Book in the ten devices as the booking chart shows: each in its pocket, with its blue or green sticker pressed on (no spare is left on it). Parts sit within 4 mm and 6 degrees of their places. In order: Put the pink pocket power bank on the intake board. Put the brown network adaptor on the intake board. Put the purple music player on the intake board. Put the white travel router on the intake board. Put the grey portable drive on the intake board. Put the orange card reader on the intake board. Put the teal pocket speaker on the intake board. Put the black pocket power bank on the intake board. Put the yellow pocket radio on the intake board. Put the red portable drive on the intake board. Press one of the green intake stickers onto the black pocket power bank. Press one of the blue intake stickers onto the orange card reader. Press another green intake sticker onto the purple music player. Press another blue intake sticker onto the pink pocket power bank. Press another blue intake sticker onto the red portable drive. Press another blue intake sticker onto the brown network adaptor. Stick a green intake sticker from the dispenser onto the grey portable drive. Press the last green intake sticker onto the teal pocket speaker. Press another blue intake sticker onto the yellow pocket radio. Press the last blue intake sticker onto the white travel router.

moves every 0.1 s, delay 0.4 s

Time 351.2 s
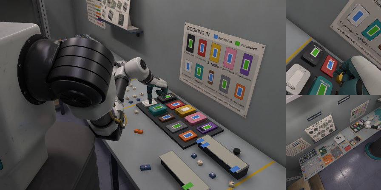C529 R519636486507600505585491552050t515504626i514593627m506543574r490540566l479539560e474607395

hold
hold
R506498487500500498500t500511501i500489500
R513498473501500495500
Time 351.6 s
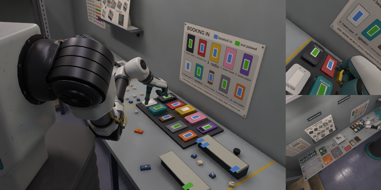C529 R519636486507600505585491552070t515488623i515602625m506543574r490540566l479539560e474607395

R519499459502499493500t500513500i500490499
R522498453502499493500t500510496i500490488
R525498450502500493500t500512490i501488483
R525498450502500492500t501512484i501490485
R524499450502500492500t501510486i501493492
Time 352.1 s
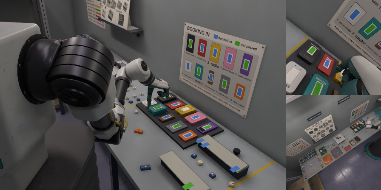C529 R522636482510599505585489552056t515496624i515592626m506543574r490540566l479539560e475610391

R524499451502500492500t500508492i500497498
R524499451502500492500t500503497i500497500
R524499450501500492500t500503499i500499500
R525499450501500492500i500498499m500500499r500500499l500500499
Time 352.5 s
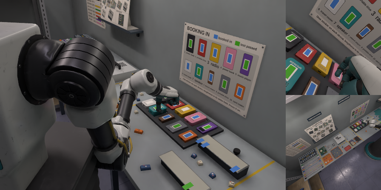C529 R532636463520598509583479552034t516512615i516578610m506543574r490540566l479539560e480619373

R525499450502500492500i500499500m499500500r499500500l501500500
R525499451502500493500i500497499m500500499r500500499l500500499
R523499453502500493500t500501500m500500497r500500498l500500498
R520499459501499493500i500501500m500500501r500500501l500500501
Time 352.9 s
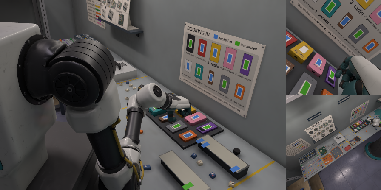C529 R543636444530595512580468551025t516518607i516574608m506543574r490540566l479539560e489623352

R515499468501499495500r500500501l500500501
R508499483501500497500
hold
R500499501
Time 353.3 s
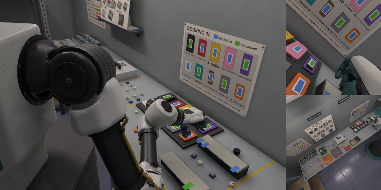C529 R554636424539591515576459551022t516520606i517571607m506543573r490540565l479539559e506616326

R499499501
hold
R500504501
R502514502
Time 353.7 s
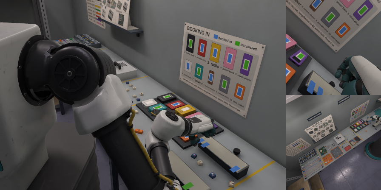C529 R559636416544588516573454550023t516521606i517573607m506543574r490540566l478539560e515608315

R503520503
R503522503
R503520503
R503518503
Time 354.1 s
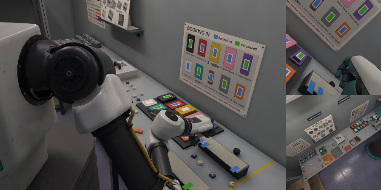C529 R559637416544589516574455550023t516521606i517573607m506543575r490540566l478539560e515608315

R504513504
R507507505
R508502506
R505498504
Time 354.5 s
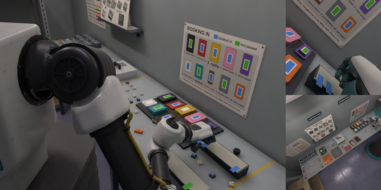C529 R560645417544589516574455550023t516521606i517573607m506543575r490540566l478539560e511611317

R501494502
R499491501
R499487501499500500500
R500483501
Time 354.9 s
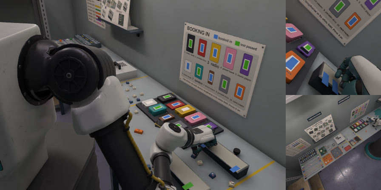C529 R563649418544589516574455550023t516521606i517573607m506543575r490540566l478539560e511612319

R503475502
R506466504
R507460506
R506459505
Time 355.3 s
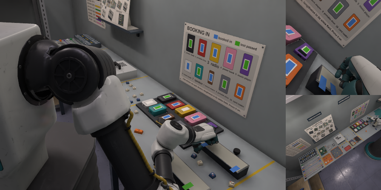C529 R563647419544589516574455550023t516521607i517573607m506543575r490540566l478539560e513611319

R503468504
R501482502
hold
hold
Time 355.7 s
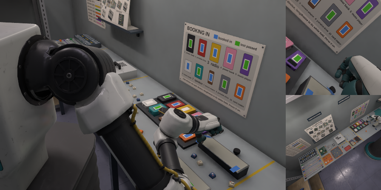C529 R566635420543589515574455551023t516521606i517573607m506543575r490540566l478539560e521606320

hold
hold
R499499501
R499499502
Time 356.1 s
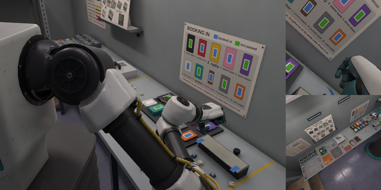C529 R567627421543589515574455551023t516521606i517573607m506543575r490540566l478539560e528601320

hold
R499499502
hold
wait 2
Rt501499501i500501502
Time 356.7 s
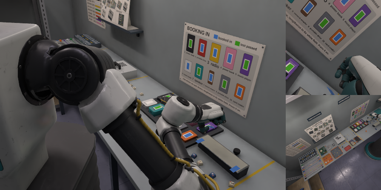C529 R567627421543589515574455551023t516521606i517573607m506543575r490540566l478539560e528601321

Rt501495508i498507510
Rt502487516i498521516
Rt498476516i499529513
Rt499475508
Rt500481501i501506501
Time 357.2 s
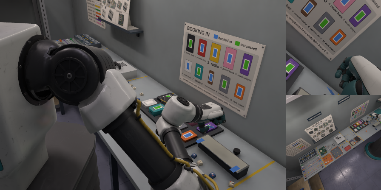C529 R567627421544589515574455551023t516521607i517574608m506543575r490540566l478539560e527602321

Rt499490499i500502500
Ri500502499
hold
hold
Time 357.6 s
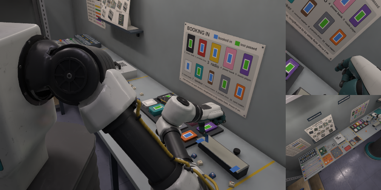C529 R567627421544589515574455551061t516498625i515604624m506543575r490540566l478539560e527602321

hold
hold
hold
R499499515502500499500t500511502i500493501
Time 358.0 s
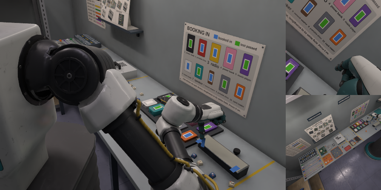C529 R567627421543589515574455551070t515488623i515602625m506543575r490540566l478539560e527602321

R498500530504499499500t500515502i500489501
R496501543506499499500i500491500
R496502548506499498500
R496502549506499498500i500494499
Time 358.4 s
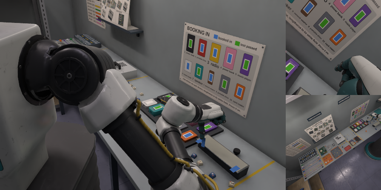C529 R567627421543589515574455551070t515488623i515602625m506543575r490540566l478539560e527602321

R496502549507498498500t500502498i500491499
R497501549507498498500t500507499i500490500
R497502549507499498500t500509500i500489500
R497501549507499498500t500510500i500488500
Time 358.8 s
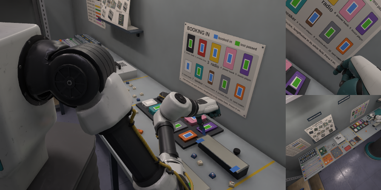C529 R566628436545587522572451548048t515504626i515590626m506543575r490540566l478539560e515614335

R496502549507499498500t500510500i500488500
R496501549507498498500t500509500i500489500
R496501548507498499500t500509500i500494500
R497502547507498499500t500510500i500496500
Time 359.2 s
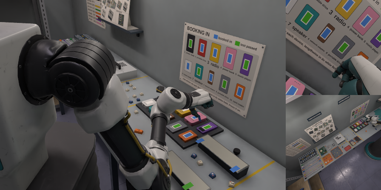C529 R565629456546583530570445545037t515509625i515579626m506543575r490540566l478539560e505618354

R497506544507499499500t500502499i500496499
R498514533505499499500t500503499i500494499m500500497r500500498l501500498
R498521518503499499500i500499500m500500499r500500501l501500500
R497517505t500505499i500497499m500500499r500500499l500500499
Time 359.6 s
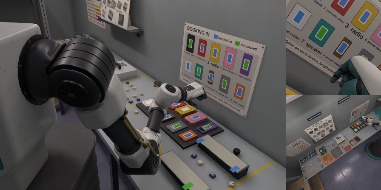C529 R563630476547579538568440541019t515521625i515566626m506543574r490540566l478539560e500615372

R495508498501500500500m500500498r500500498l500500498
R491502494t500499500i500502500m500500501r500500501l500500501
R487502491t500501500i500499500m500500501r499500500l501500500
R487502491499500502500m500500499r500500499l500500499
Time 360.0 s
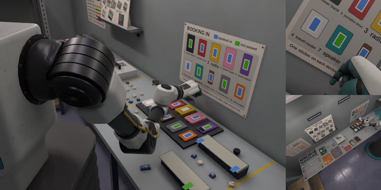C529 R563636491548576544567436538012t515526624i515561625m506543573r490540565l479539559e499610384

R488502492497500505500i500498500m500500497r500500497
R491501495495500511500m500500497r500500497l500500498
R494502496492501516500t499500501i499505501m500500502r500500502l500500502
R497502498490500518500i499505501m500500502r500500502l500500502
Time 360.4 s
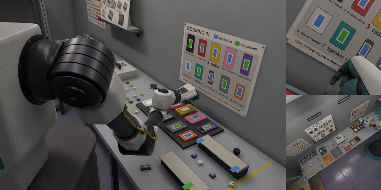C529 R560639489548576544567436537010t515528623i516561625m506543573r490540565l479539559e497611382

R497503498489500519500t500500501m500500502
R498503499489500519500m500500502r500500502l501500501
R499503499489500519500
R500503500490500519500r500500501
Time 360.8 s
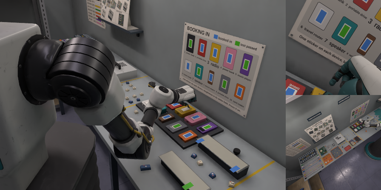C529 R556641487537584539575448541008t515529624i516560625m506543571r490540563l478539557e495612382

R499503500490500519500
R499502500490500519500
R500501499490500518500
R500500499494500512500
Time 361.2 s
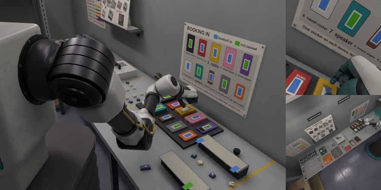C529 R555643486514596525585475547010t515529625i515564626m506543574r490540566l479539559e497608387

hold
hold
hold
hold
